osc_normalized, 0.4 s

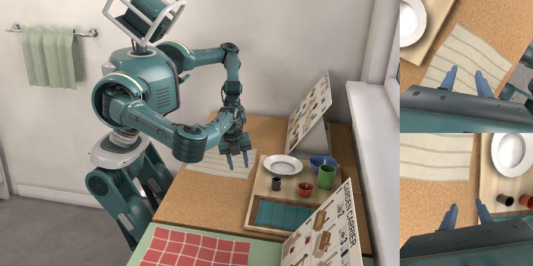R 397 -26 853, 16 18 -97, 94 28 21, 42. L 322 144 852, 7 -33 -94, -93 -36 6, 42. Base. Camera 657 -1284 1616, -28 85 -45, 95 31 0

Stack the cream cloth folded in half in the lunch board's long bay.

[-0.254, 0.185, -0.045, 0.039, 0.128, -0.143, 0.23, -0.088, 0.298, -0.047, 0.074, -0.012, -0.209, 0.23, 0.000, 0.000, 0.000]
